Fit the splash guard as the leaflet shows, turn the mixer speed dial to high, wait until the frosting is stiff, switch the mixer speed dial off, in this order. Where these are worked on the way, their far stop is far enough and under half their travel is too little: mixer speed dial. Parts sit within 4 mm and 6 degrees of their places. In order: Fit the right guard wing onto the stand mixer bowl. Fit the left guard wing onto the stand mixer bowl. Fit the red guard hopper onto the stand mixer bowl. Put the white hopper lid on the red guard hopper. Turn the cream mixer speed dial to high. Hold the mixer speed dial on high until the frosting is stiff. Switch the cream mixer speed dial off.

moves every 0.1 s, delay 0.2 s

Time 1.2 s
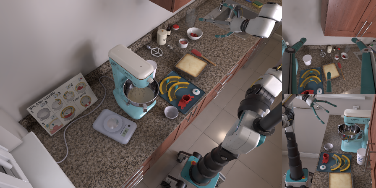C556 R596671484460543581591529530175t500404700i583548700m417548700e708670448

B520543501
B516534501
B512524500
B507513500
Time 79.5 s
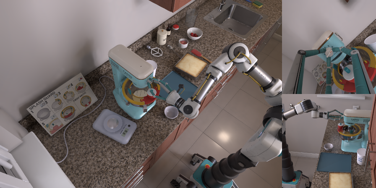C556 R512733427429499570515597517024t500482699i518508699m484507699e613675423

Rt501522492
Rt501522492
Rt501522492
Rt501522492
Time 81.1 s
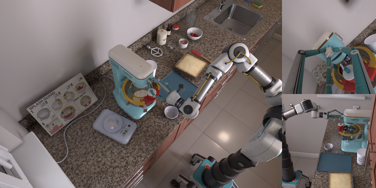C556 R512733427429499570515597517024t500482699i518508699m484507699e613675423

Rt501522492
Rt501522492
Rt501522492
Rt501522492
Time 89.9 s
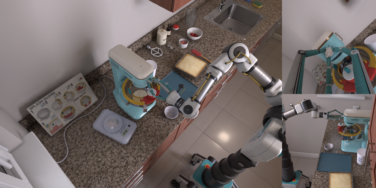C556 R512733427429499570515598517024t500482699i518508699m484507699e613675423

Rt501523492
Rt501523492
Rt501523492
Rt501522492
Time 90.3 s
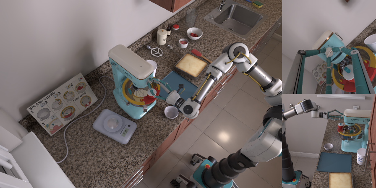C556 R512733427429499570515598517024t500482699i518508699m484507699e613675423

Rt501522492m513485494
Rt501523492
Rt501523492
Rt501523492
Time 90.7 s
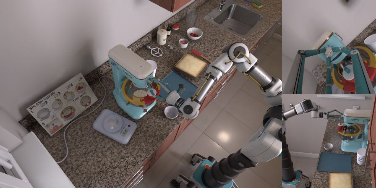C556 R512733427429499570515598517024t500482699i518508699m484507699e613675423

Rt501523492m513486494
Rt501523492
Rt501523492
Rt501522492
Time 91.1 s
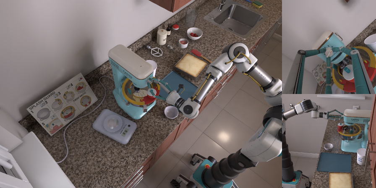C556 R512733427429499570515598517024t500482699i518508699m484507699e613675423

Rt501523492
Rt501523492
Rt501523492
Rt501523492
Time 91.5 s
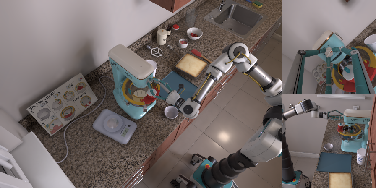C556 R512733427429499570515598517024t500482699i518508699m484507699e613675423

Rt501523492
Rt501523492
Rt501523492
Rt501523492
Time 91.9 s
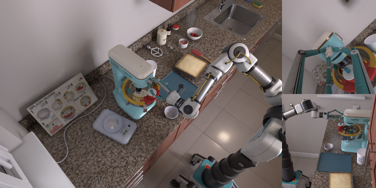C556 R512733427429499570515598517024t500482699i518508699m484507699e613675423

Rt501523492
Rt501523492
Rt501523492
Rt501523492
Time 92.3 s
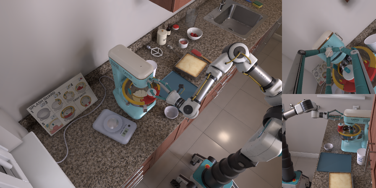C556 R512733427429499570515598517024t500482699i518508699m484507699e613675423

Rt501523492
Rt501523492
Rt501523492
Rt501523492
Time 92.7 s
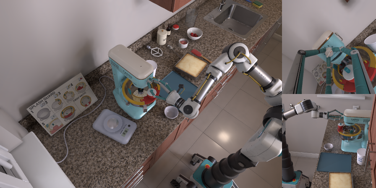C556 R512733427429499570515598517024t500482699i518508699m484507699e613675423

Rt501523492
Rt501523492
Rt501523492
Rt501523492
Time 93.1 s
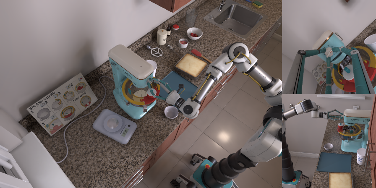C556 R512733427429499570515598517024t500482699i518508699m484507699e613675423

Rt501523492m513487494
Rt501523492
Rt501523492
Rt501523492
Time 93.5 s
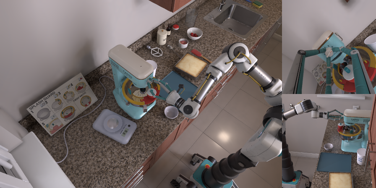C556 R512733427429499570515598517024t500482699i518508699m484507699e613675423

Rt501523492
Rt501523492
Rt501523492
Rt501523492
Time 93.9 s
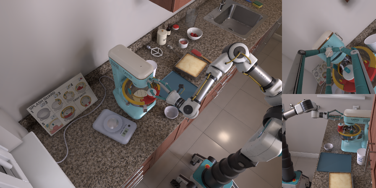C556 R512733427429499570515598517024t500482699i518508699m484507699e613675423

Rt501523492
Rt501523492
Rt501523492
Rt501523492
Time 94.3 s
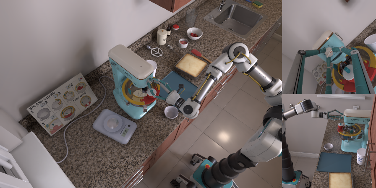C556 R512733427429499570515598517024t500482699i518508699m484507699e613675423

Rt501523492
Rt501523492
Rt501523492
Rt501523492
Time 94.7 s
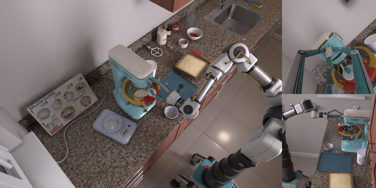C556 R512733427429499570515598517024t500482699i518508699m484507699e613675423

Rt501523492
Rt501523492
Rt501523492
Rt501523492i478481490
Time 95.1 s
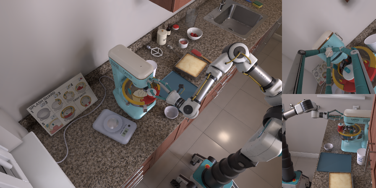C556 R512733427429499570515598517024t500482699i518508699m484507699e613675423

Rt501523492
Rt501523492
Rt501523492
Rt501523492
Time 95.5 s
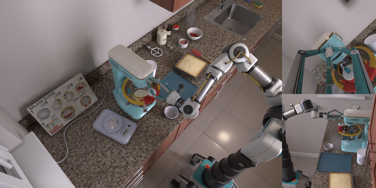C556 R512733427429499570515598517024t500482699i518508699m484507699e613675423

Rt501523492
Rt501523492
Rt501523492
Rt501523492
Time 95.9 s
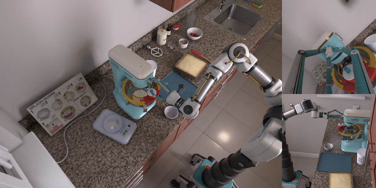C556 R512733427429499570515598517024t500482699i518508699m484507699e613675423

Rt501523492
Rt501523492
Rt501523492
Rt501523492
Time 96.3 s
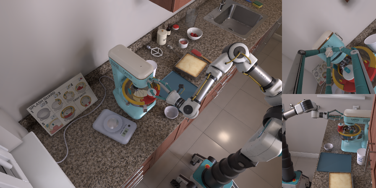C556 R512733427429499570515598517024t500482699i518508699m484507699e613675423

Rt501523492
Rt501523492
Rt501523492
Rt501523492
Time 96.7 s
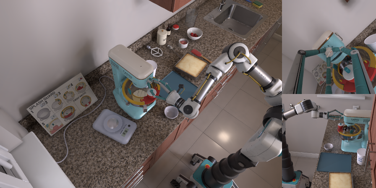C556 R512733427429499570515598517024t500482699i518508699m484507699e613675423

Rt501523492
Rt501523492
Rt501523492
Rt501523492
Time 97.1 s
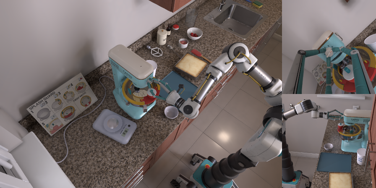C556 R512733427429499570515598517024t500482699i518508699m484507699e613675423

Rt501523492
Rt501523492
Rt501523492
Rt501523492
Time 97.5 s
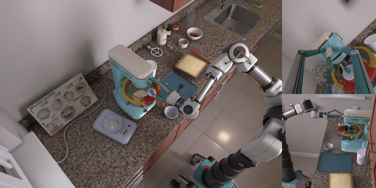C556 R512733427429499570515598517024t500482699i518508699m484507699e613675423

Rt501523492
Rt501523492
Rt501523492
Rt501523492
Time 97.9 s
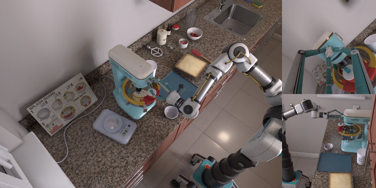C556 R512733427429499570515598517024t500482699i518508699m484507699e613675423

Rt501523492
Rt501523492
Rt501523492m513488494
Rt501523492
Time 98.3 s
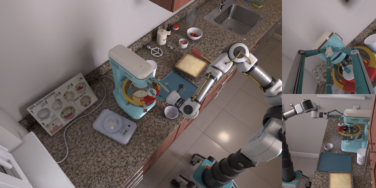C556 R512733427429499570515598517024t500482699i518508699m484507699e613675423

Rt501523492
Rt501523492
Rt501523492
Rt501523492
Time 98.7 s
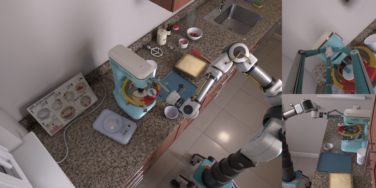C556 R512733427429499570515598517024t500482699i518508699m484507699e613675423

Rt501523492
Rt501523492
Rt501523492
Rt501523492
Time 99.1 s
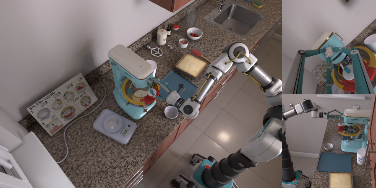C556 R512733427429499570515598517024t500482699i518508699m484507699e613675423

Rt501523492
Rt501523492
Rt501523492
Rt501523492
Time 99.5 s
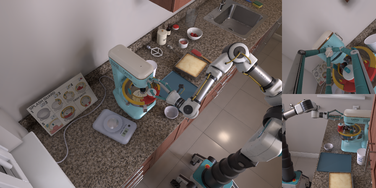C556 R512733427429499570515598517024t500482699i518508699m484507699e613675423

Rt501523492
Rt501523492
Rt501523492i479481490
Rt501523492
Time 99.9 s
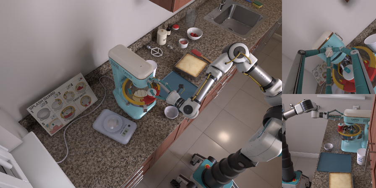C556 R512733427429499570515598517024t500482699i518508699m484507699e613675423

Rt501523492
Rt501523492
Rt501523492
Rt501523492
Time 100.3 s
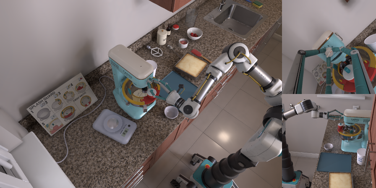C556 R511733427429499570515598516024t500482699i518508699m484507699e613675423

Rt501523492
Rt501523492
Rt501523492
Rt501523492
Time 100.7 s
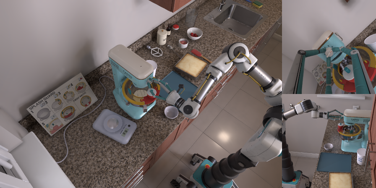C556 R511733427429499570515598516024t500482699i518508699m484507699e613675423

Rt501523492
Rt501523491
Rt501523491
Rt501523492
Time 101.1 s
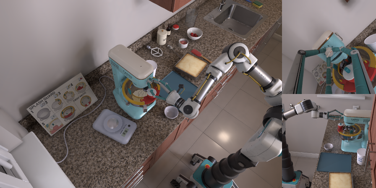C556 R511733427429499570515598516024t500482699i518508699m484507699e613675423

Rt501523492
Rt501523492
Rt501523492
Rt501523492
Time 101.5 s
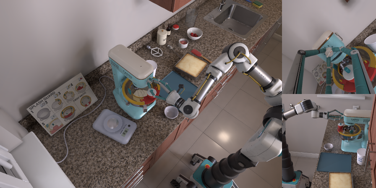C556 R511733427429499570515598516024t500482699i518508699m484507699e613675423

Rt501523492
Rt501523492
Rt501523492
Rt501523492
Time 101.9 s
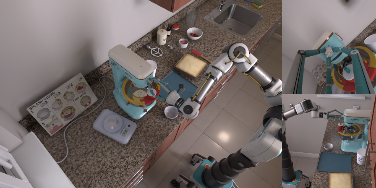C556 R511733427429499570515598516024t500482699i518508699m484507699e613675423

Rt501523492
Rt501523492
Rt501523492
Rt501523492
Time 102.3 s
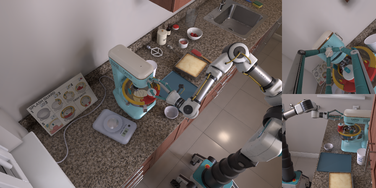C556 R511733427429499570515598516024t500482699i518508699m484507699e613675423

Rt501523492
Rt501523492
Rt501523492
Rt501523492
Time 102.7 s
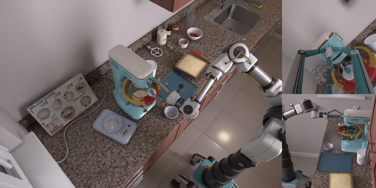C556 R511733427429499570515598516024t500482699i518508699m484507699e613675423

Rt501523492
Rt501523492
Rt501523492
Rt501523492
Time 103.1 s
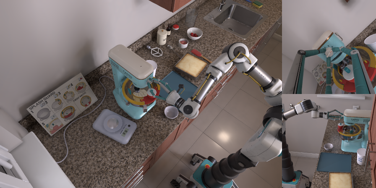C556 R511733427429499570515598516024t500482699i518508699m484507699e613675423

Rt501523492
Rt501523492
Rt501523492
Rt501523492
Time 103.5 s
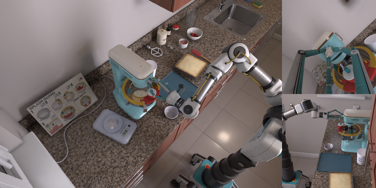C556 R511733427429499570515598516024t500482699i518508699m484507699e613675423

Rt501523492
Rt501523492
Rt501523492
Rt501523492
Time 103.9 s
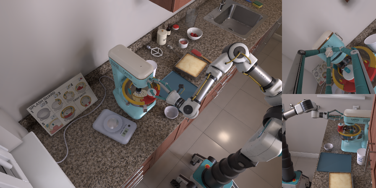C556 R511733427429499570515598516024t500482699i518508699m484507699e613675423

Rt501523492
Rt501523492
Rt501523492
Rt501523492
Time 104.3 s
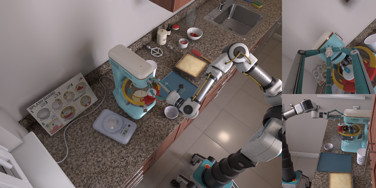C556 R511733427429499570515598516024t500482699i518508699m484507699e613675423

Rt501523492
Rt501523492
Rt501523492
Rt501523492i478481490
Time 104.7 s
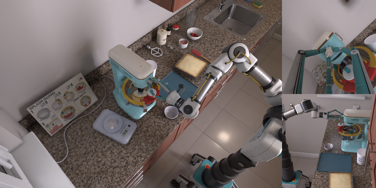C556 R511733427429499570515598516024t500482699i518508699m484507699e613675423

Rt501523492
Rt501523492
Rt501523492
Rt501523492
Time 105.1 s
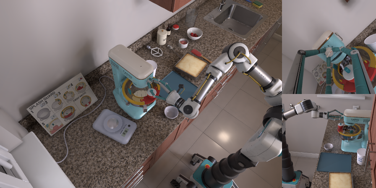C556 R511733427429499570515598516024t500482699i518508699m484507699e613675423

Rt501523492
Rt501523492
Rt501523492
Rt501523492
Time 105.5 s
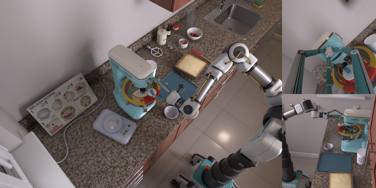C556 R511733427429499570515598516024t500482699i518508699m484507699e613675423

Rt501523492
Rt501523492
Rt501523492
Rt501523492
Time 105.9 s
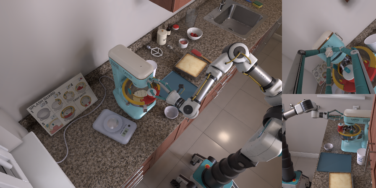C556 R511733427429499570515598516024t500482699i518508699m484507699e613675423

Rt501523492
Rt501523492
Rt501523492
Rt501523492
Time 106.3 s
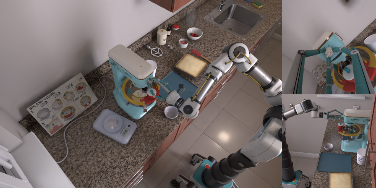C556 R511733427429499570515598516024t500482699i518508699m484507699e613675423

Rt501523492
Rt501523492
Rt501523492
Rt501523492
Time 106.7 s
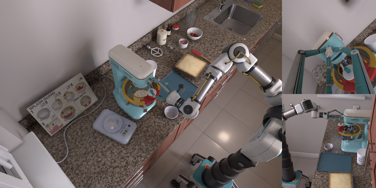C556 R511733427429499570515598516024t500482699i518508699m484507699e613675423

Rt501523492
Rt501523492
Rt501523492
Rt501523492
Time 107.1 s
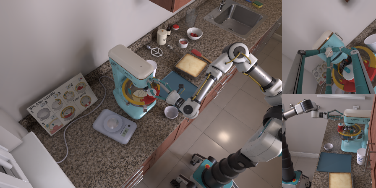C556 R511733427429499570515598516024t500482699i518508699m484507699e613675423

Rt501523492
Rt501523492
Rt501523492
Rt501523492
